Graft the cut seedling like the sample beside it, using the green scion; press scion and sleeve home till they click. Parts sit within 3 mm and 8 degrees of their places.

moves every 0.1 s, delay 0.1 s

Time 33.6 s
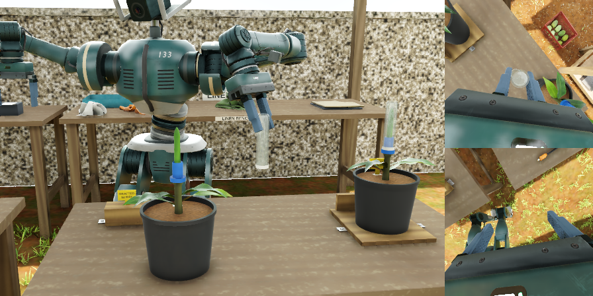C514 R341550586500600499401500516110e310498655 L522549497531590469428500430029e549507577

L458464488500504500500
L458464488500504500500
L459465488500504500500
L457465488499505500500
L456467488499505500500
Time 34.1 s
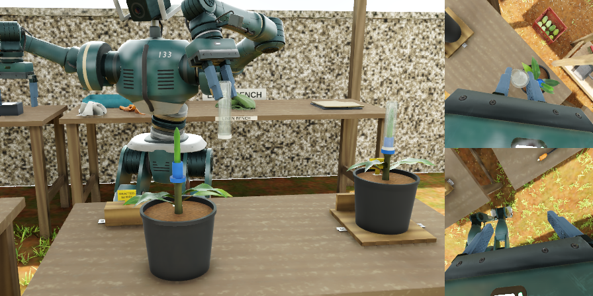C514 R341550586500600499401500516110e310498655 L500530491528590467423501436029e531498567

L455470488500505500500
L454478487500505500500
L456488487499505500500
L466498490
L478504493500502500500
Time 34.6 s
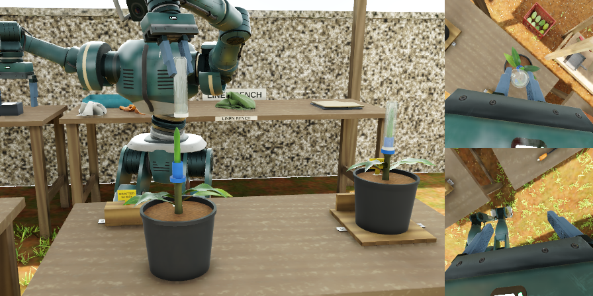C514 R341550586500600499401500516110e310498655 L476519484525590464418500443029e508492562

L489504496
L496502499
hold
hold
hold
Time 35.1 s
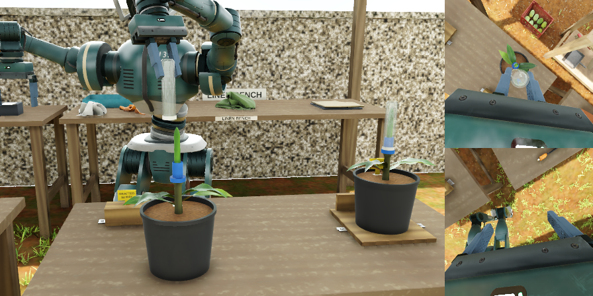C514 R341550586500600499401500516110e310499655 L472520483525590464417500444029e501493560

hold
L506501492
L512503485
L511513485
L507523490
L504530495
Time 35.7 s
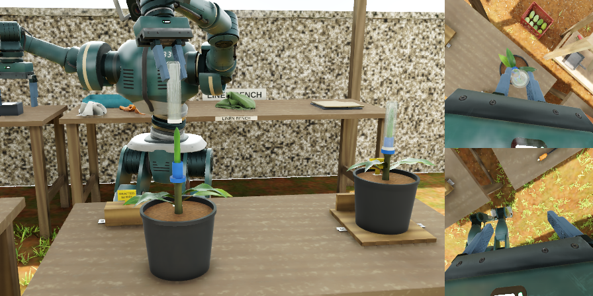C514 R341550586500600499401500516110e310499655 L475522478525590464417500444029e499494560

L502532498
L500530500
L500526500
L500520500
L500514500
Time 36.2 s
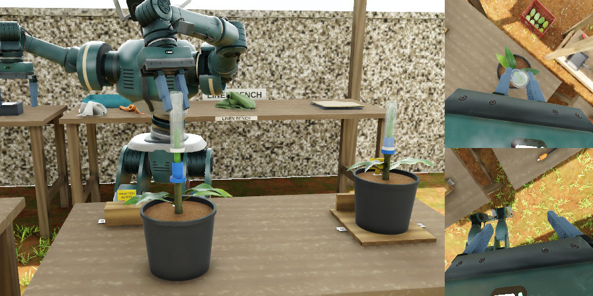C514 R341550586500600499401500516110e310499655 L476538477525590464417500444029e505501558

L500512501
L500512500
L500514500
L500517500
L500518500
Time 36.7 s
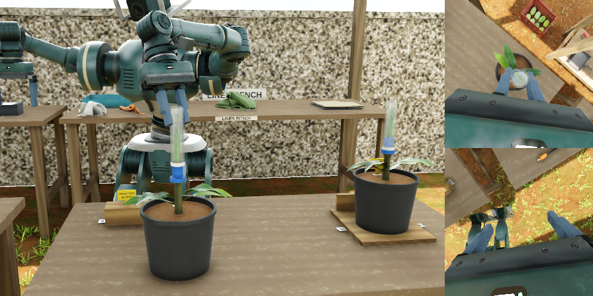C514 R341550586500600499401500516110e310499655 L476545477525590464417500444029e507504557

L500516500
L500509500
hold
hold
hold
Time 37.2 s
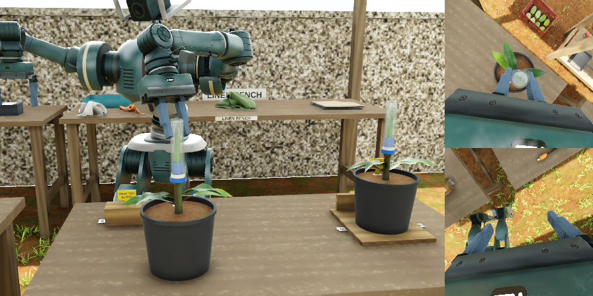C514 R341550586500600499401500516110e310499655 L477551477525590464417500444029e508507556

L500502500500501500537
hold
L500501500
hold
hold
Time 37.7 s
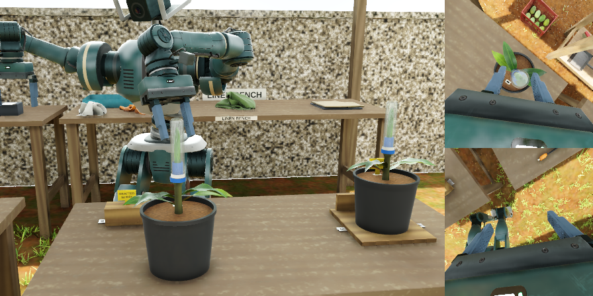C514 R341550586500600499401500516110e310499655 L477551477525590464417500444056e509507557

hold
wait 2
L497498504
L492494512e504491503
L485491522
L480491531
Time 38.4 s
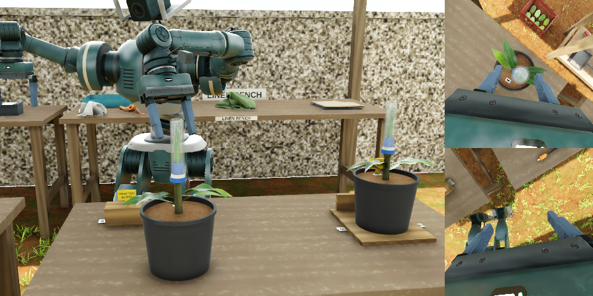C514 R341550586500600499401500516110e310498655 L475550479524590464417500444066e510505557

L476500536500503500500
L476513538500506500500
L476525538500507500500
L476531538500508500500
L476533538500509500500
